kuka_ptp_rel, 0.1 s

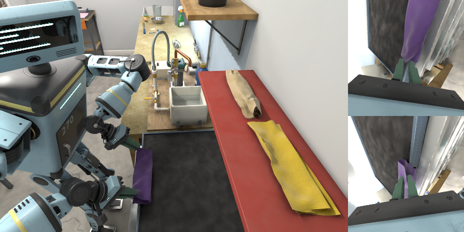R joints 78 84 -78 140 -131 43 -51, 407 -261 47, 61 38 -70, -59 -37 -72, 10. L joints 114 -6 -109 119 55 -101 45, 372 -44 47, 71 10 -70, -69 -10 -72, 14. Torso joints 484. Base. Camera 590 -599 746, -6 74 -67, 100 9 0

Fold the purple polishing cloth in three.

R: PTP_REL {A1 0.13, A2 0.03, A3 0.13, A4 0.05, A5 0.29, A6 0.14, A7 -0.11}
R: GRIP(37.7)
L: PTP_REL {A1 0.09, A2 0.05, A3 0.16, A4 0.03, A5 0.12, A6 -0.06, A7 -0.09}
L: GRIP(38.4)
